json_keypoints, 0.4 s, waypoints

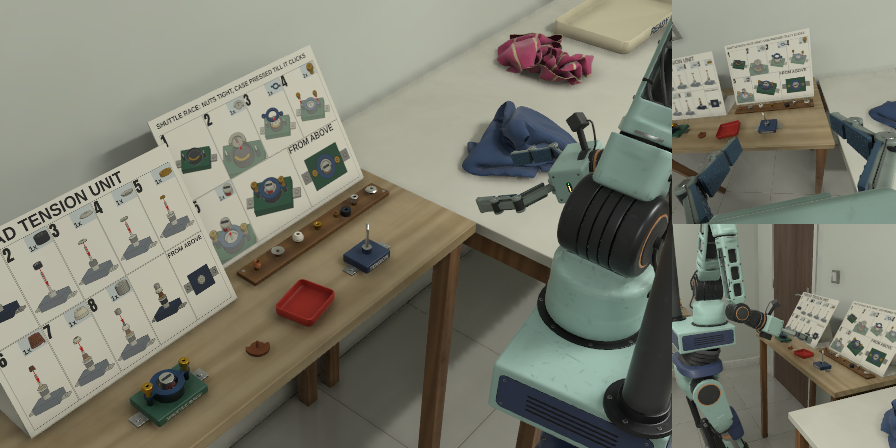R 294 -262 204, 90 2 -44, 5 -100 6, 138. Base. Camera -171 921 1035, 45 -67 -60, -83 -56 0
{"arm": {"points": [186.7, -264.7, 256.8, 290.3, -183.4, 199.3, 298.4, -340.9, 208.2]}, "base": [0.0, 0.0, 0.000]}

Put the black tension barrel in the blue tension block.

{"arm": {"points": [348.0, -239.2, 233.0, 422.3, -156.9, 141.7, 433.4, -314.4, 145.3]}, "base": [0.0, 0.2, 0.000]}
